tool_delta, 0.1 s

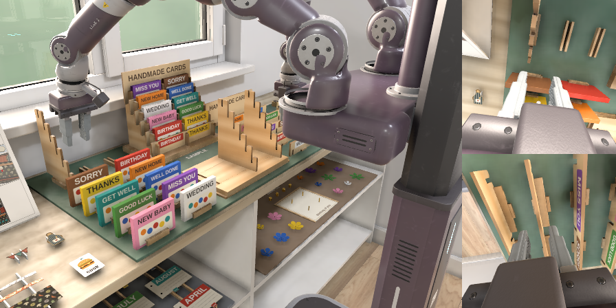R 194 436 1243, 3 100 3, -76 0 65, 30. L -374 368 900, -14 98 13, 65 -1 76, 36. Base. Camera 1289, 0 42 91, 100 -1 0

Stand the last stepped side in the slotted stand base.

R500500500500500500500 L526480510501502500500 B500500500
